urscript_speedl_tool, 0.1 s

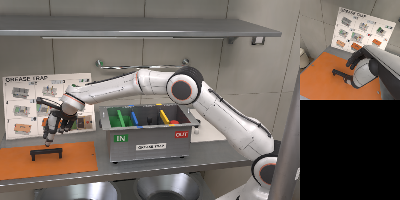R -391 661 1127, -36 93 -9, -24 0 97, 32, tips 21 40 176, 34 93 178, 9 93 178, -14 57 94, -30 55 85. Base. Camera 761, 2 38 92, 100 -5 0

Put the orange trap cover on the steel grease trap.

speedl(in_tool([-0.023, 0.004, 0.089, 0.00, 0.00, 0.00]), a=5)
rq_move(195)
set_thumb([0.000, 0.000, 0.000])
set_index([0.000, 0.000, 0.000])
set_middle([0.000, 0.000, 0.000])
set_ring([0.000, 0.000, 0.000])
set_little([0.000, 0.000, 0.000])
set_base([0.000, 0.000, 0.00])
